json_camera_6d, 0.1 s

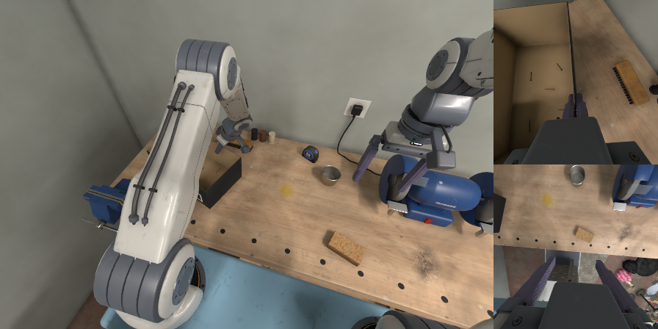R 285 35 466, 0 66 75, 95 23 -20, 80. L -114 -58 875, -38 36 85, 60 -60 52, 3. Camera 765, 0 -66 -75
{"right": {"position": [0.285, 0.035, 0.466], "rotation": [0.301, -0.719, 0.626, 0.954, 0.227, -0.198], "gripper": 0.080}, "left": {"position": [-0.114, -0.058, 0.875], "rotation": [-0.705, -0.709, -0.010, 0.600, -0.605, 0.523], "gripper": 0.003}}

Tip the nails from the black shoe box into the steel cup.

{"right": {"position": [0.285, 0.035, 0.466], "rotation": [0.301, -0.719, 0.626, 0.954, 0.227, -0.198], "gripper": 0.080}, "left": {"position": [-0.110, -0.060, 0.872], "rotation": [-0.706, -0.708, -0.003, 0.604, -0.605, 0.519], "gripper": 0.001}}
